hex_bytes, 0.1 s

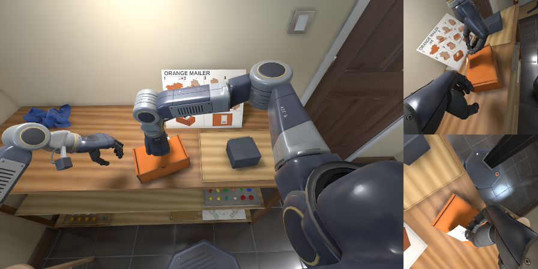R -156 480 381, -29 69 66, 21 72 -66, 0, tips 15 39 124, 21 50 125, 4 51 124, -12 47 122, -28 49 109. L -326 495 313, 0 100 0, -70 0 -72, 31, tips 15 -24 124, 21 -70 125, 4 -69 125, -12 -70 122, -27 -72 109. Base. Head -21 49. Camera 1441, 0 75 66, 100 0 0

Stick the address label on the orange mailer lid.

800824810800800800FFF8008008008008008008008008008008008008008008008037BC8077F17EF872ACB800800800800800800800800800800800800800800800800800800800800
